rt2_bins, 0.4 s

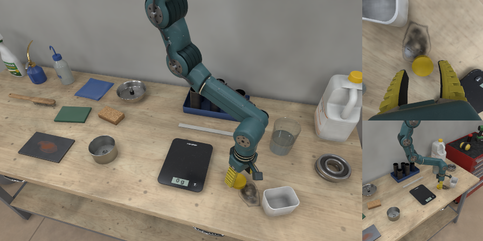R 230 -153 37, 0 0 -100, -64 -77 0, 70. Base. Camera 199 -655 824, -22 66 -72, 96 27 -5

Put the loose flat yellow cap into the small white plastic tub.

0 128 128 112 128 128 128 62 128 128 128
